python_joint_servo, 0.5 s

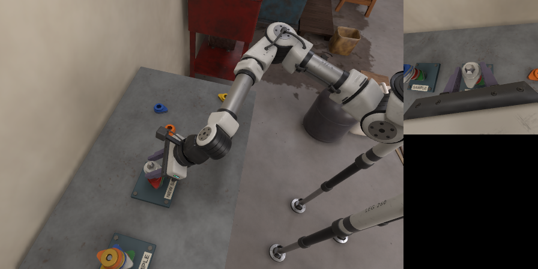R joints 7 101 -96 108 -129 66 80, 708 439 141, 61 42 -67, 56 -83 0, 43. Torso joints 597. Base. Camera 448 601 753, 29 -46 -84, -82 -58 4
arm.servo_j([0.128, 1.754, -1.671, 1.887, -2.256, 1.155, 1.388])
arm.gripper.move(0.043)
torso.move(0.597)
base.move(0.000, 0.000, 0.000)

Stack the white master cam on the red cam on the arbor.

arm.servo_j([0.118, 1.680, -1.740, 1.884, -2.363, 1.131, 1.427])
arm.gripper.move(0.064)
